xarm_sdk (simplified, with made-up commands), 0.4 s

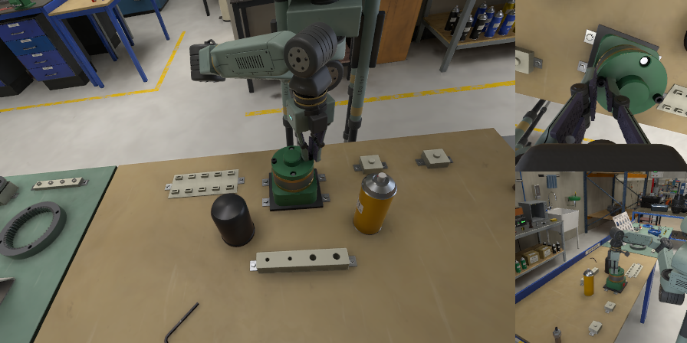R 587 1 144, 0 0 -100, 51 -86 0, 11. Base. Camera 1030 45 600, -61 -26 -75, -22 96 -15
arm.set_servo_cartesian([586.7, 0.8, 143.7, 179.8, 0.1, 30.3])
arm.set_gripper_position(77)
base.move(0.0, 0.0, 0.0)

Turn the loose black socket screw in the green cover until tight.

arm.set_servo_cartesian([586.7, 0.7, 143.7, 180.1, 0.2, 24.3])
arm.set_gripper_position(40)
base.move(0.0, 0.1, 0.0)
